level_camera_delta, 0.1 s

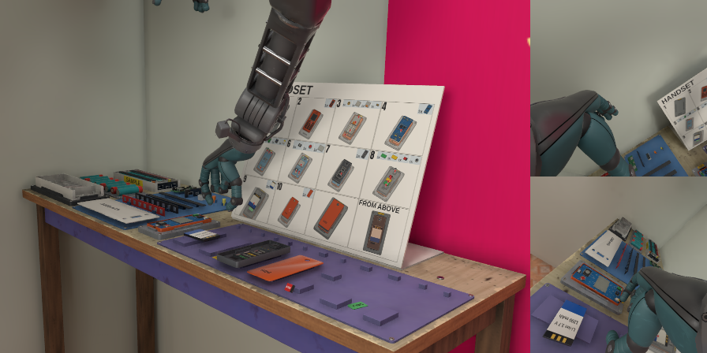R -83 245 1021, 0 100 0, -63 0 77, 34, tips 15 13 115, 15 80 116, 6 43 74, -10 41 65. L -176 -149 1178, 0 100 0, -73 0 -69, 96, tips 15 12 123, 21 -106 124, 4 -106 125, -13 -107 122. Base. Camera 296, 0 18 98, 100 -2 0

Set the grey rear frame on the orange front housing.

R523501446500497501496t500504500i500495497m500500497r500500498 L500500500500500500500 B500500500
